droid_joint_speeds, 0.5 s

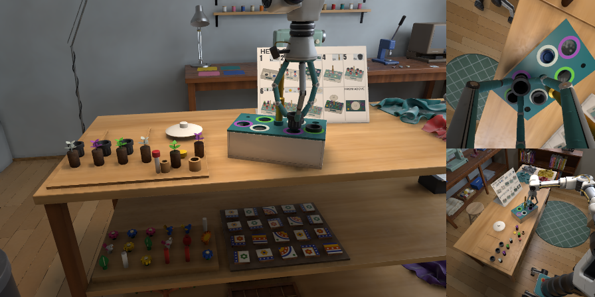R joints 55 76 -68 91 81 -78 22, 490 -584 140, 0 0 -100, 99 -14 0, 39, tips 0 -26 199, 23 14 199, -23 13 199. Torso joints 507. Base. Camera -301 -303 408, 91 -9 -41, -11 -99 -2

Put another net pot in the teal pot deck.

[0.00, 0.00, -0.01, 0.00, 0.00, 0.01, 0.01, 0.86, 0.000, 0.000, 0.000, 0.000, 0.000, 0.000, 0.000, 0.000, 0.000, 0.000, 0.000, 0.000, 0.000]
